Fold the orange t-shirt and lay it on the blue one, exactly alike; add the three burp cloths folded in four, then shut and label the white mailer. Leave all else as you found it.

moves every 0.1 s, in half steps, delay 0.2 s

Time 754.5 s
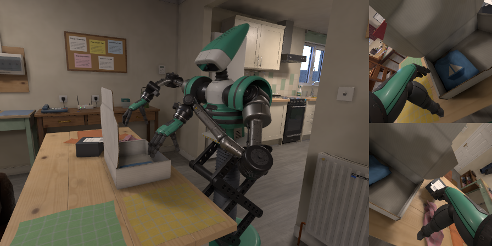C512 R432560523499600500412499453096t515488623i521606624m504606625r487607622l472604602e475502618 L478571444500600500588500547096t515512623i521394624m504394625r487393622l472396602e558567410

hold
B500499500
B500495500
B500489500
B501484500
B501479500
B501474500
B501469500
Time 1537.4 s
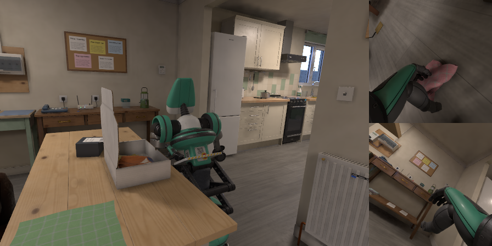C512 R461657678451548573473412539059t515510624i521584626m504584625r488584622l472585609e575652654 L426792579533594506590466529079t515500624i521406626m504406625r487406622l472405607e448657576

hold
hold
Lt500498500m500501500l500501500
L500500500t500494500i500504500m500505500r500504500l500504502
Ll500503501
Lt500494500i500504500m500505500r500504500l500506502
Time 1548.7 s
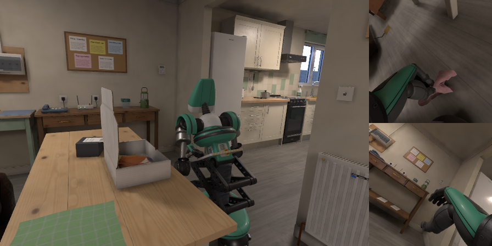C512 R502657701451548573473412539059t515510624i521584626m504584625r488584622l472585609e616652676 L461762601533594506590467529000t515460625i522450626m503452626r487453622l473451610e497643561

L483434520502504501500e487474471
L485434524501510503500e488474474
L485436528501516505500e485476479
L484438535501520505500
L483440539501520505500
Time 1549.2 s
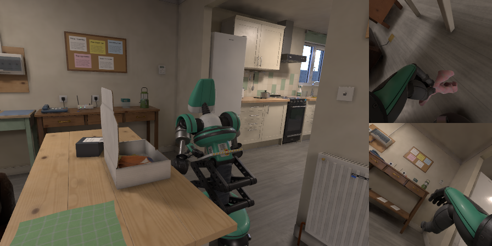C512 R502657701451548573473412539059t515510624i521584626m504584625r488584622l472585609e616652676 L456744607531595504592469523000t514460625i522450626m503452626r487453622l473451610e494635552

L483442543501520505500
L481444547501520505500
L482448550501518505500
L483452551501516505500e469498505
L486456550502516504500t506462479e468500506
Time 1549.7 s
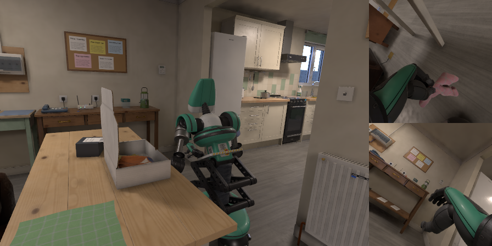C512 R502657701451548573473412539059t515510624i521584626m504584625r488584622l472585609e616652676 L451728618526596500596474505000t514460624i522450626m503452626r487453622l473451610e488631550

L487460548502516504500e471504508
L488464547501514505500e476508513
L490468543501512505500
L493478531501510503500
L496490514
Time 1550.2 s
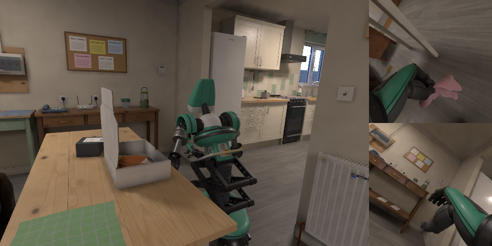C512 R502657701451548573473412539059t515510624i521584626m504584625r488584622l472585609e616652676 L448717632522598498597478491000t514459624i522450626m503452626r487453622l473451610e481632552

hold
L500500500
hold
hold
hold
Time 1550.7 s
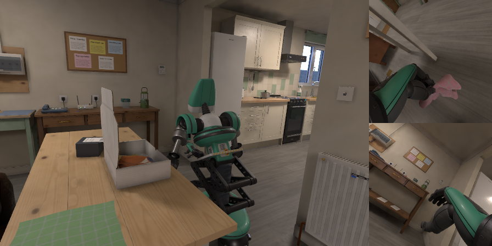C512 R502657701451548573473412539059t515510624i521584626m504584625r488584622l472585609e616652676 L447715635521598497597479488000t514459624i522450626m503452626r487453622l473451610e479633554

R500498500 L500498500
R500488500e503492488 L499490502502500501500e514498499
R500476500502500501500e506480475 L498478503e529494502
R501464498e505464473 L498466503502500501500e535486505
R501458498e505452473 L499458502e536478506
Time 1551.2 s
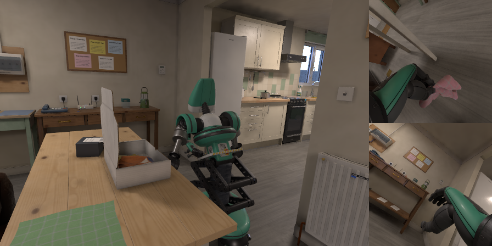C512 R502655701451548573473412539059t515510624i521584626m504584625r488584622l472585609e617651675 L447713635521598498597479488000t514459624i522450626m503452626r487453622l473451610e480633554

R500452500e504446474 L499452502502500501500e535470505
R500446500502500501500e504446474 L500446500e532468505
R500448500e505448477 L500448500e526466504
R500456500e502448480 L500454500e520466505
R500458500e502448485 L500458500e517466506
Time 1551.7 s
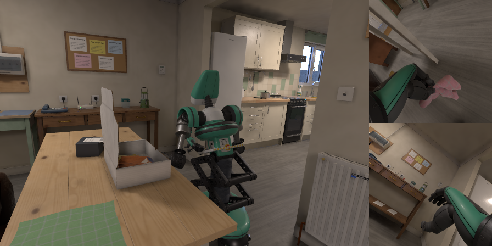C512 R502641701450546574474411538059t515510624i521584626m504584625r488584622l472585609e618639668 L447700636520598499597480488000t514459624i522450626m503452626r487453622l473451610e489626555

R501458498e502448485 L500458500e517464506
R500462500e501448487 L500460500e515464507
R500460500e501448487 L500460500e515462507
R500458500e502450485 L503460499e516462505
R500460500e501450487 L501460498e513462506
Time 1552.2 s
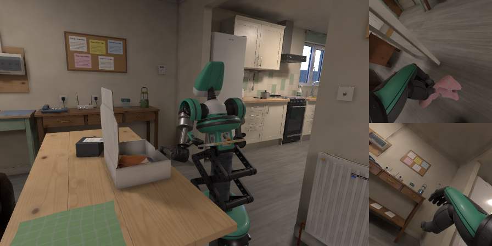C512 R502630701451546574474411538059t515510624i521584626m504584625r488584622l472585609e618625663 L446688636520598499597480488000t514459624i522450626m503452626r487453622l473451610e494617556

R501462498e501450487 L501460498e513462506
R500460500e501450487 L500460500e515462507
R500462500498500499500e501452487 L500460500e514462508
R500462500e501452487 L500460500e512462507
R500460500e499452486 L501460498e512462507
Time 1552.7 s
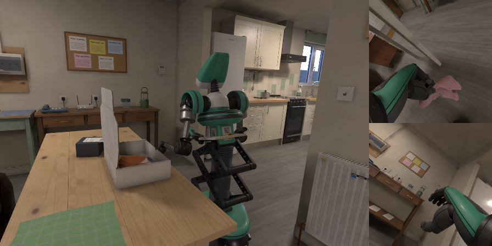C512 R502619701450546574474411538059t515510624i521584626m504584625r488584622l472585609e618611660 L447677635520598499597480488000t514459624i522450626m503452626r487453622l473451610e498606558

R501460498e499452486 L501460498e514462508
R501462498e501454487 L501462498e515462509
R500464500e499454486 L501462498497502501500e515464509
R500466500498500499500e499456486 L501464498e514464511
R501472498e499456486 L501470498e514464511
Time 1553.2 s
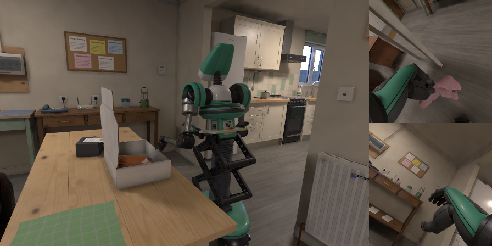C512 R502608701451547573473412538059t515510624i521584626m504584625r488584622l472585609e618598656 L447667635520598499597480488000t514459624i522450626m503452626r487453622l473451610e502596559

R501480498e498464487 L501480498e516470512
Re497482489 L501490498e516486512
L501500498e510500506
R499500502
R499496502500500500500 L500496500500500500500
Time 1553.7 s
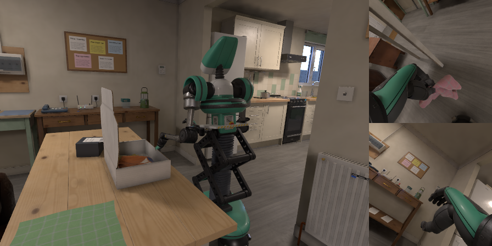C512 R502604700451548573473412539059t515510624i521584626m504584625r488584622l472585609e617588652 L447661634521598498597479488000t514459624i522450626m503452626r487453622l473451610e506588562

L500496500
hold
hold
hold
hold
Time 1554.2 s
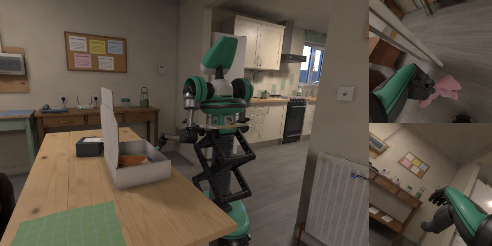C512 R502603701451548573473412539059t515510624i521584626m504584625r488584622l472585609e617588652 L447662634521598497597479488000t514459624i522450626m503452626r487453622l473451610e507588563

hold
R503496502 L498486511502504504500e485496493
R509492505 L496474521503510507500e472492485
R510492506 L495470527504512509500e477494488
R510492506 L496468530504512512500e489498495
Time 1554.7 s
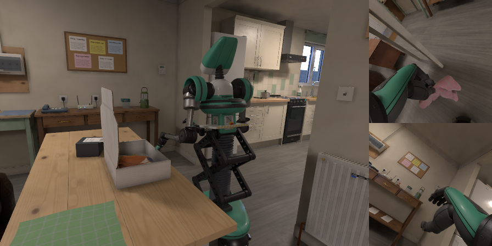C512 R503603701451548573473412539059t515510624i521584626m504584625r488584622l472585609e618588652 L447660636519598498597481485000t514459624i522450626m503452626r487453622l473451610e505588562

R512490507500498500500 L496464533506514513500e497500498
R513488506 L498462534506516513500e505502503
R515488507 L496458533506516513500e504502505
R515488509 L497456536506516513500e496500502
R517488510 L498454538505516515500e490498501
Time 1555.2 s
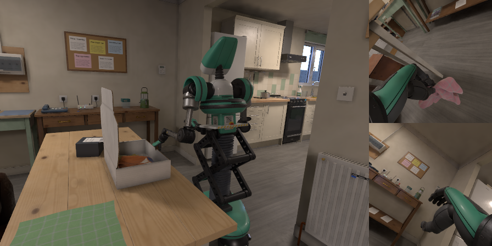C512 R506601703450548572472412539059t515510624i521584626m504584625r488584622l472585609e621587653 L446651645507600501596493472000t514459624i522450625m503452626r487453622l473451610e503587561

R517488510499498502500 L499450539507518516500
R519486511 L499446539507518516500
R519486511 L501444540507518516500
R521484512 L502442543507520516500
R522484513502498501500 L503440542507520519500
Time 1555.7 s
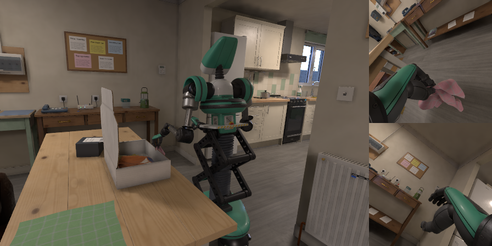C512 R511597705449548572473412539059t515510624i521584626m504584625r488584622l472585609e627585655 L445637656494600506590508457000t514459624i522451625m503452626r487453622l473451610e500587561

R522484513 L505438543507520519500
R524484515 L505434545509520517500i496522489
R525482517500498500500 L505430545511520513500
R525482517500496500500 L505428545512520512500e465496507
R527482517500494500500 L507424546512520512500
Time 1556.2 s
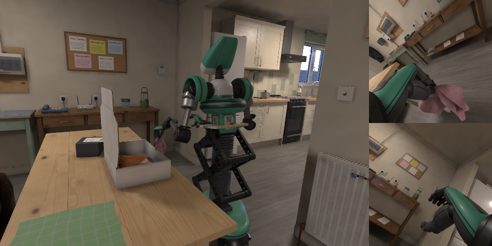C512 R517593709448547571472412538059t515510624i521584626m504584625r488584622l472585609e633583657 L445620668480597516577526442000t513460624i522451625m503452626r487453622l473451610e496587563

R529480518500494500500 L509420547513520510500
R529480518500494500500 L509416547513520510500
R530480520500496500500 L510414548513520510500
R531480521500496500500 L513414548513520510500
R531478521500494500500 L516414547513520510500
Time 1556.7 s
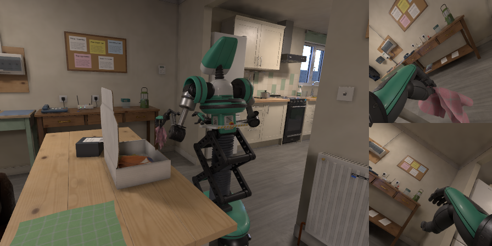C512 R525588714444547568470412536059t515510624i521584626m504584625r488584622l472585609e642577661 L448598682474592531562540433000t513460624i522452625m503452626r487453622l473451610e487586567

R532480520500494500500 L518414544513520510500e462488531
R532478520500496500500 L519418542513520510500e462486531
R531478521500496500500 L523420540513520510500e469488532
R531480521500494500500 L522424537513518510500e470488533
R531480521 L525428536510518506500e472486535
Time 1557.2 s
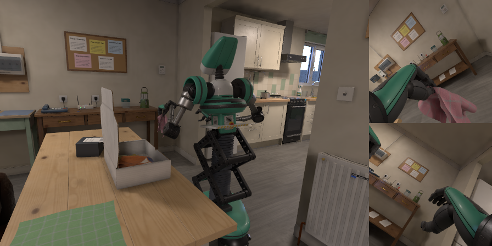C512 R533582719441547566468412535059t515510624i521584626m504584625r488584622l472585609e652568665 L453575694473585546545553428000t513460624i522452625m503452626r487453622l473451610e478583576

R531478521500496500500 L528430535510518503500
R530478523500496500500 L527432533511518502500
R531480521500496500500 L530436532509518501500
R531478521502496501500 L531438530508518502500
R530480523500496500500 L531440530508516502500
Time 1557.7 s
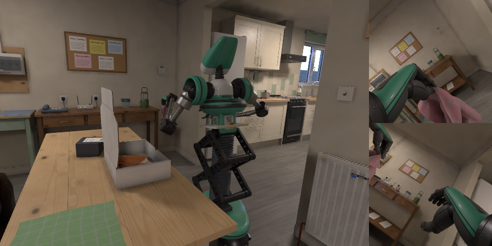C512 R542577725438547563467412534059t515510624i521584626m504584625r488584622l472585609e660556669 L460555705478579558530562427000t513460624i522452625m503452626r487453622l473451610e471580587

R529480522500496500500 L530444528508516502500
R528480519 L531446526508516502500
R526482518500498500500 L529450525508514502500
R525482520500498500500 L530454523506512501500
R525484517500498500500 L529456522506512501500
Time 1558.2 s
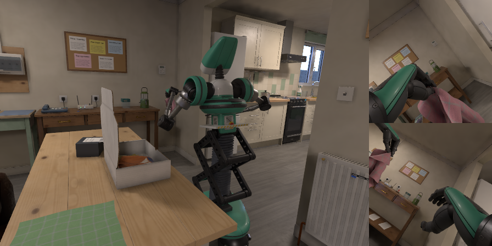C512 R550572730436547561466412532059t515510624i521584626m504584625r488584622l472585609e666544671 L469540713485574566517567428000t512460624i522452625m503451626r487453622l473451610e467575598

R521484515500498500500 L526460518506512501500
R513490510500498500500 L515476509
hold
hold
hold
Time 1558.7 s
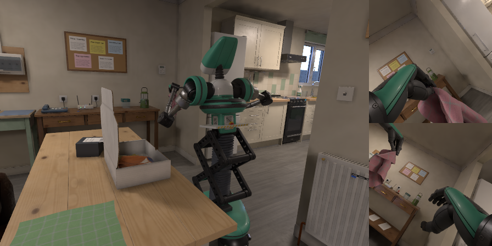C512 R555568734434547559465412532059t515510624i521584626m504584625r488584622l472585609e668533673 L475531717490571569510570429000t512460624i522452625m503451626r487453622l473451610e466571607

L500500500
hold
hold
hold
hold
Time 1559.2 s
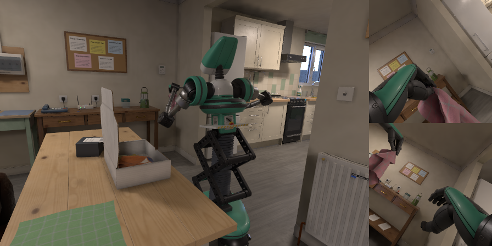C512 R555568734435547559465412532059t515510624i521584626m504584625r488584622l472585609e668533673 L475531717490571570510570430000t512460624i522452625m503451626r487453622l473451610e466571607

hold
hold
hold
hold
hold
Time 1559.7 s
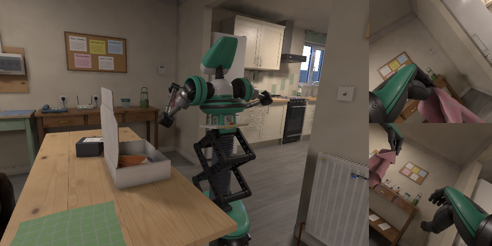C512 R555568734435547559465412532059t515510624i521584626m504584625r488584622l472585609e668533673 L475531717490571570510570430000t512460624i522452625m503451626r487453622l473451610e466571607

hold
hold
hold
hold
hold
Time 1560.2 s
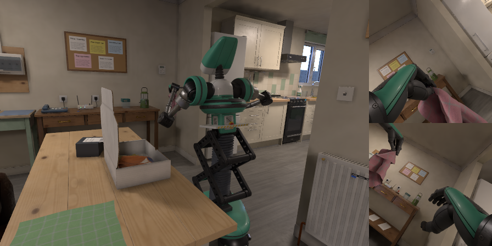C512 R555568734435547559465412532059t515510624i521584626m504584625r488584622l472585609e668533673 L475531717490571570510570430000t512460624i522452625m503451626r487453622l473451610e466571607

hold
hold
hold
B501500504
B502499511
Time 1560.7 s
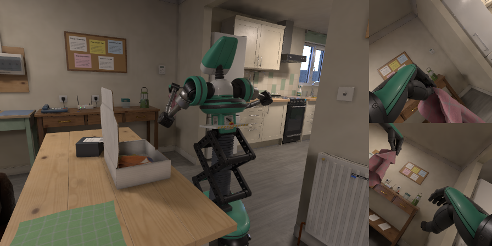C512 R555568734435547559465412532059t515510624i521584626m504584625r488584622l472585609e668533673 L475531717490571570510570430000t512460624i522452625m503451626r487453622l473451610e466571607

B504498519
B505497525
B506496531
R500500500 B507496537
B509495544
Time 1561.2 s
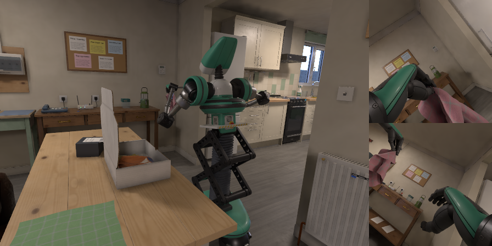C512 R546568735431547555463412529059t515510624i521584626m504584625r488584622l472585609e664533680 L468531713486571569515570430000t512460624i522452625m503451626r487453622l473451610e466571603

B510495550
B511494555
B512494560
B513493565
B514493569
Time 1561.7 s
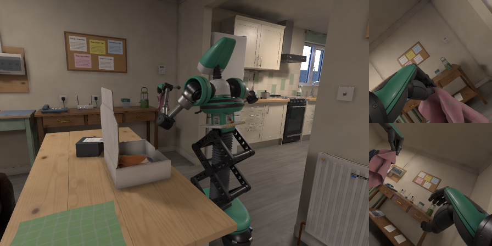C512 R521568735422547541458412522059t515510624i521584626m504584625r488584622l472585609e648533702 L448531700474571565527570434000t513460624i522452625m503452626r487453622l473451610e466571591

B515492572
B515492576
B516492579
B516492581
B517492582
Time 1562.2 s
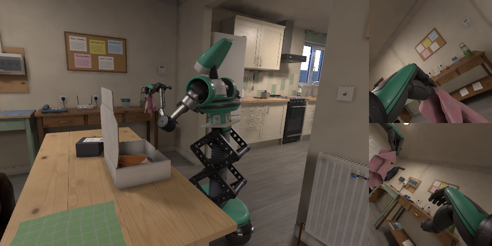C512 R484568727414547518454412510059t515510624i521584626m504584625r488584622l472585609e617533729 L424531673457571555544570444000t513459624i522451625m503451626r487453622l473451610e470571574

B517492583
B517491584
B517491584
B517492583
B517492582
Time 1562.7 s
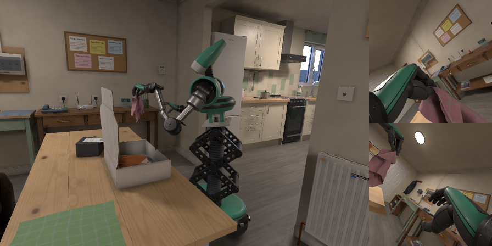C512 R446568705412547490453412495059t515510624i521584626m504584625r488584622l472585609e572533748 L406531635442571539559570461000t513459624i522451625m503452626r487453622l473451610e481571556

B516492580
B515492577
B515492574
B514492571
B514493568
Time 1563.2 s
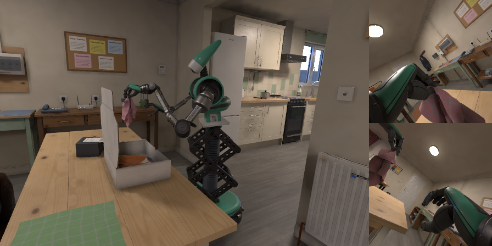C512 R418568674419547465457412481059t515510624i521584626m504584625r488584622l472585609e525533753 L401531595433571520568570480000t513459624i522450626m503452626r487453622l473451610e497571542

B513494563
B512494558
B510494553
B509495547
B508496541
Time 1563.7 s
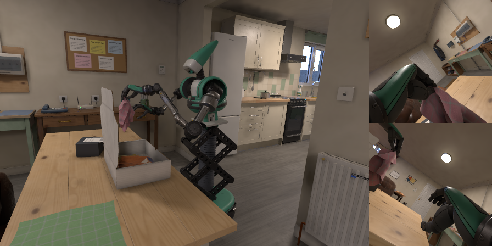C512 R403568645430547446463412471059t515510624i521584626m504584625r488584622l472585609e486533746 L405531564430571503571570498000t514459624i522450626m503452626r487453622l473451610e512571535

B507496535
B506496529
B504497522
B503498515
B502499508
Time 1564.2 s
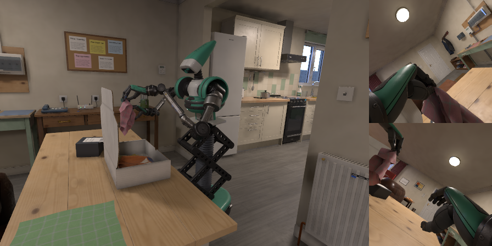C512 R398568626438547437467412466059t515510624i521584626m504584625r488584622l472585609e465533738 L412531546430571493571570507000t514459624i522450626m503452626r487453622l473451610e522571533

hold
hold
hold
hold
hold
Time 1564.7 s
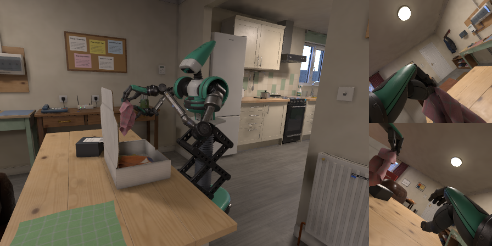C512 R398568624440547436468412466059t515510624i521584626m504584625r488584622l472585609e461533736 L413531544430571492571570509000t514458624i522450626m503452626r487453622l473451610e523571533

hold
hold
hold
hold
hold
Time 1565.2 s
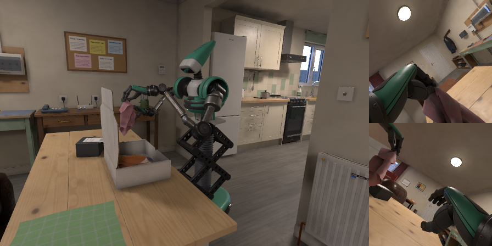C512 R398568624440547436468412466059t515510624i521584626m504584625r488584622l472585609e461533736 L413531544430571492571570509000t514458624i522450626m503452626r487453622l473451610e523571533

hold
hold
hold
hold
hold
hold
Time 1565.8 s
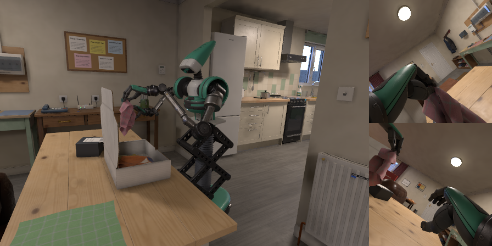C512 R398568624440547436468412466059t515510624i521584626m504584625r488584622l472585609e461533736 L413531544430571492571570509000t514458624i522450626m503452626r487453622l473451610e523571533

R501498494496500495500t500503500i500497500m500497500r500497500l500496500 L500496500
R504494486493498489500t500505500i500495500m500495500r500495500l500495500 L500492500
R506494483490498485500t500505500r500495500 L500490500
R506494483489498484500i500498500m500499500 L500490500
R506492483489496484500t501514498i500493499m500497499r500498500 L502490501
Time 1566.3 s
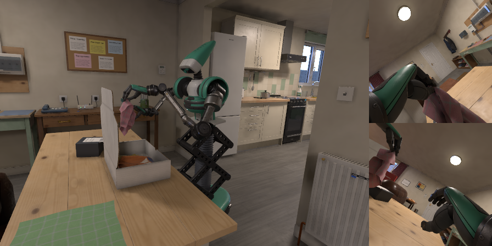C512 R398568622442548434464412468054t515512624i521581626m504581625r488582622l472582609e461535736 L413530544430571492571570509000t514458624i522450626m503452626r487453622l473451610e523571532

R507492481489496484500t500502500i500498500m500499500 L502488501
R506492478487498483500t500511498i500493499m500495499 L499488502
R506492478486498480500t499494501i500502501m500500501 L499488502
R506492478486496480500i500502500 L500488500
R507492476485496479500 L500486500
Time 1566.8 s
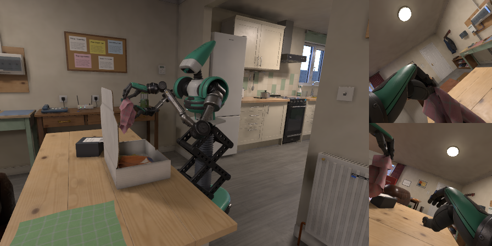C512 R400566617451548427451416477041t516521624i521575625m504577625r488578622l472581609e461540734 L413527544430571492571570509000t514458624i522450626m503452626r487453622l473451610e521570532

R508492475485498479500 L502486501
R508492475485496479500 L502486501
R508492475484496476500 L500484500
R508492475484496476500 L499484502
R507492474484496476500 L499486502
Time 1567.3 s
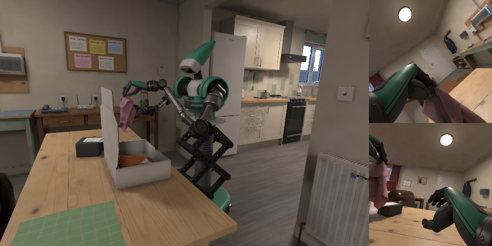C512 R402564610463546419436424486046t515516625i521577625m504578626r488578622l472581609e461547731 L413524544430571492571570509000t514458624i522450626m503452626r487453622l473451610e519568531

R507492474484496476500 L500486500
R508492472484498476500 L500484500
R510492471484498476500e491520480 L500484500
R509492473484496476500e492518479 L500486500
R508494472484496476500e494518480 L500486500
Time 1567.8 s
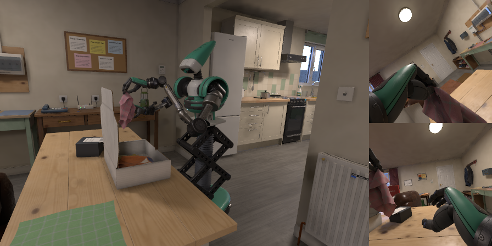C512 R404562602476539411421439495046t515516625i521577625m504578626r488578622l472581609e460554726 L412520545430571492571570509000t514458624i522450626m503452626r487453622l473451610e516566531

R508492472482496475500 L502484501
R509492473484496476500 L502486501
R508494475484496476500 L500486500
R508492475483498478500 L499484502
R508494475485498479500 L499486502
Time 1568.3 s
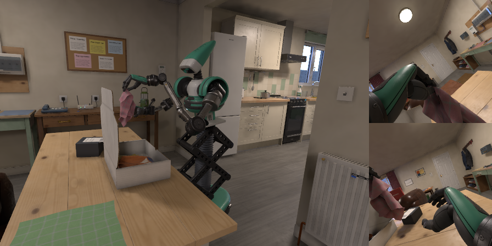C512 R407560594487528405409458500046t515516625i521577625m504578626r488578622l472581609e458559721 L413516545430571492571570509000t514458624i522450626m503452626r487453622l473451610e514564530

R507494476486496480500 L502486501
R507494476486496480500 L502486501
R507494476486498480500e506526475 L500486500
R508494479488498481500e507526476 L500488500
R508494479488496481500e505520480 L500490500
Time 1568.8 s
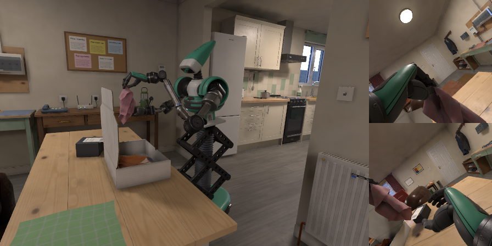C512 R409557587495515401403478502046t515516625i521577625m504578626r488578622l472581609e458565714 L413512545430571492571570509000t514458624i522450626m503452626r487453622l473451610e512562530

R507494481489496484500e502516480 L499490502
R506496483489498487500e508518479 L501490503
R506496483489498487500e511520478 L502490501
R505496484491498488500e510518480 L500490500
R503498490495500492500e507512488
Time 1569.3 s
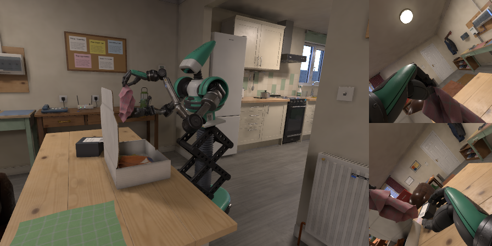C512 R411556581499504400400494501046t515516625i521577625m504578626r488578622l472581609e460571708 L412510545430571492571570509000t514458624i522450626m503452626r487453622l473451610e510560530

R501498498499500497500e503504495
hold
hold
hold
hold
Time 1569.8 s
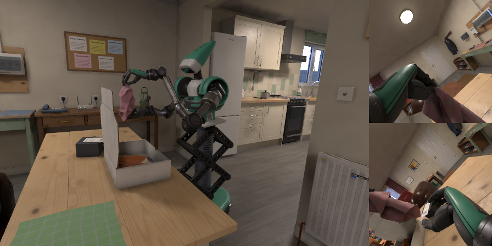C512 R412555579500500400400500500046t515516625i521577625m504578626r488578622l472581609e461574705 L412508545430571492571570509000t514458624i522450626m503452626r487453622l473451610e509559530

hold
hold
hold
hold
hold
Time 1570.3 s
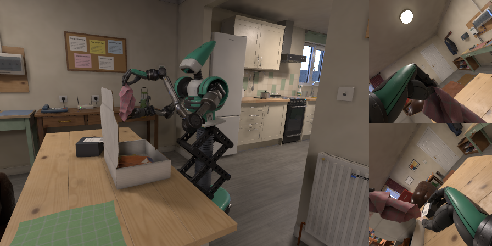C512 R412555579500500400400500500046t515516625i521577625m504578626r488578622l472581609e461574705 L412508545430571492571570509000t514458624i522450626m503452626r487453622l473451610e509559530

hold
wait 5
R499502497498498499500t500502500m500499500r500497500l501497500 L503498499500504500500
R497504493496494500500t501507499i500497500m500498499 L501498498500510500500
R495504490496492500500t500502500i500498500m500497500r500498500 L501500498500514500500
R495504490496492500500t500506500i500497500m500498500 L501500498500514500500
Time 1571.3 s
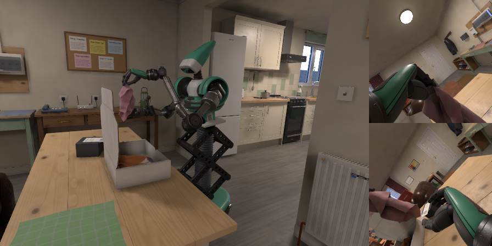C512 R412555579500500400400500500046t515516625i521577625m504578626r488578622l472581609e461574705 L412508545430571492571570509000t514458624i522450626m503452626r487453622l473451610e509559529

R495506490494492499500t500498500i500499500 L501500498500516500500
R495508490494490499500 L499500497500516500500
R493508489495490497500t500497500i500501500 L499498497500518500500
R491508488495490497500 L501498498502518501500
R492508486494488499500 L501498498502518501500
